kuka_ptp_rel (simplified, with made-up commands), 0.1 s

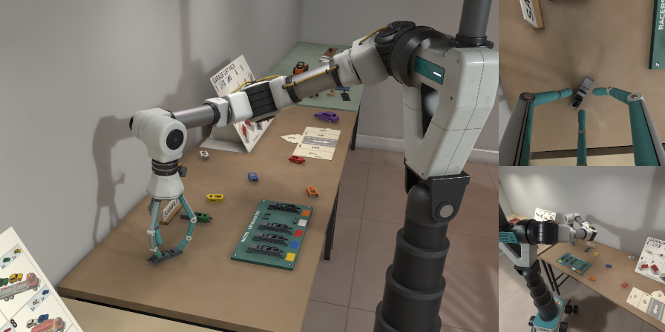R joints 59 29 -59 74 -122 92 98, 607 -130 34, 3 0 -100, -46 89 -1, 49, tips 0 -29 200, 27 16 199, -27 16 200. Torso joints 387. Base. Camera 641 972 746, -19 -89 -41, -98 19 3

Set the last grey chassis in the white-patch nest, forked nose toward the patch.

PTP_REL {A1 -0.22, A2 -0.10, A3 -0.08, A4 -0.31, A5 -0.15, A6 -0.38, A7 -0.15}
GRIP(48.9)
